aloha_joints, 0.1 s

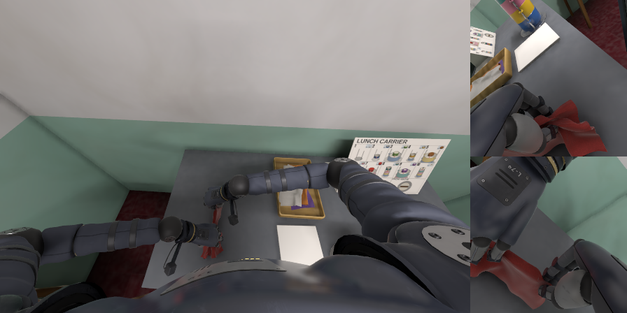R joints 49 27 -95 106 40 -45 8, 350 37 109, 4 -5 -100, 18 98 -4, 0, tips 14 38 125, 20 53 126, 4 50 126, -12 47 122, -27 49 110. L joints 40 47 -102 117 48 -33 -24, 219 71 71, 0 0 -100, 18 98 0, 0, tips 16 -44 122, 21 -58 126, 4 -58 125, -12 -53 122, -28 -54 109. Torso joints 864. Base. Head -9 54. Camera 122 -11 785, 58 -9 -81, -15 -99 0
[0.696, 0.815, -1.787, 2.037, 0.845, -0.569, -0.426, 0.00, 0.016, -0.044, 0.122, 0.021, -0.058, 0.126, 0.004, -0.058, 0.125, -0.012, -0.053, 0.122, -0.028, -0.054, 0.109, 0.851, 0.471, -1.665, 1.843, 0.699, -0.778, 0.134, 0.00, 0.014, 0.038, 0.125, 0.020, 0.053, 0.126, 0.004, 0.050, 0.126, -0.012, 0.047, 0.122, -0.027, 0.049, 0.110, 0.864, 0.000, 0.000, 0.000, -0.150, 0.950]

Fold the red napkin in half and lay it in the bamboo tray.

[0.712, 0.828, -1.771, 2.094, 0.841, -0.612, -0.396, 0.00, 0.017, -0.054, 0.118, 0.020, -0.048, 0.122, 0.004, -0.055, 0.124, -0.012, -0.054, 0.122, -0.028, -0.055, 0.109, 0.885, 0.484, -1.671, 1.868, 0.725, -0.786, 0.140, 0.00, 0.017, 0.059, 0.117, 0.020, 0.041, 0.122, 0.005, 0.044, 0.123, -0.012, 0.047, 0.122, -0.027, 0.049, 0.110, 0.863, 0.000, 0.000, 0.000, -0.150, 0.947]
